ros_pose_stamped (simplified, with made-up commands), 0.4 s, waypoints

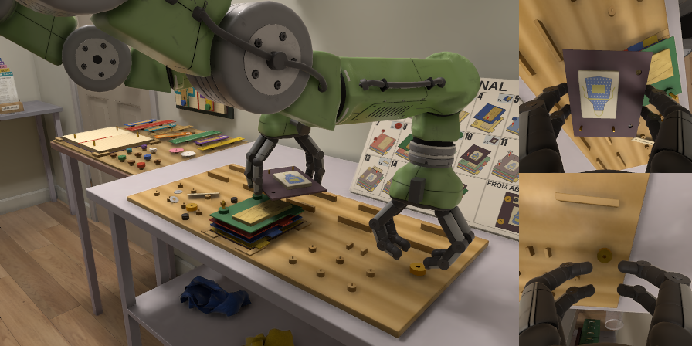R 458 -283 844, -9 -1 -100, 13 -99 0, 32, tips 18 -24 131, 18 24 131, -18 24 130, -18 -23 131. L 483 2 894, 0 0 -100, -91 41 -1, 106, tips 18 62 147, 18 -60 147, -18 -60 147, -18 61 147. Base. Camera -100 -529 1183, 66 68 -33, 71 -70 -2
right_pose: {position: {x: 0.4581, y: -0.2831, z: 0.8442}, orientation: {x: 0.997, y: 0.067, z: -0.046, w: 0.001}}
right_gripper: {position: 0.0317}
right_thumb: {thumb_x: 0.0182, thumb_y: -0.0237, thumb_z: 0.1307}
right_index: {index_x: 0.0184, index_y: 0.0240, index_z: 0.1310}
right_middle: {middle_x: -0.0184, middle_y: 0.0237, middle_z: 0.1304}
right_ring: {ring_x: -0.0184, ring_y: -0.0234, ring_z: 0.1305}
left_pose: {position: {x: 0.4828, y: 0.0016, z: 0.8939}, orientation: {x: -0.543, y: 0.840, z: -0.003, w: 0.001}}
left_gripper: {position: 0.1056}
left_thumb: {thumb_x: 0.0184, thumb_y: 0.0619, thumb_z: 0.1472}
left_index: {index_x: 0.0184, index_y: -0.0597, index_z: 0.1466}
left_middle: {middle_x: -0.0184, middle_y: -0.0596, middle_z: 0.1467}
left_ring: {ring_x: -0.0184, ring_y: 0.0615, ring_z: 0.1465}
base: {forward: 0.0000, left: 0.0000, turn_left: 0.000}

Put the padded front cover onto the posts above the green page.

right_pose: {position: {x: 0.4580, y: -0.2831, z: 0.8442}, orientation: {x: 0.997, y: 0.067, z: -0.046, w: 0.001}}
right_gripper: {position: 0.0321}
right_thumb: {thumb_x: 0.0183, thumb_y: -0.0236, thumb_z: 0.1307}
right_index: {index_x: 0.0184, index_y: 0.0244, index_z: 0.1312}
right_middle: {middle_x: -0.0184, middle_y: 0.0233, middle_z: 0.1305}
right_ring: {ring_x: -0.0184, ring_y: -0.0230, ring_z: 0.1306}
left_pose: {position: {x: 0.4430, y: -0.0061, z: 0.8918}, orientation: {x: -0.231, y: 0.973, z: -0.001, w: 0.000}}
left_gripper: {position: 0.0908}
left_thumb: {thumb_x: 0.0184, thumb_y: 0.0589, thumb_z: 0.1476}
left_index: {index_x: 0.0184, index_y: -0.0530, index_z: 0.1475}
left_middle: {middle_x: -0.0184, middle_y: -0.0536, middle_z: 0.1476}
left_ring: {ring_x: -0.0184, ring_y: 0.0547, ring_z: 0.1476}
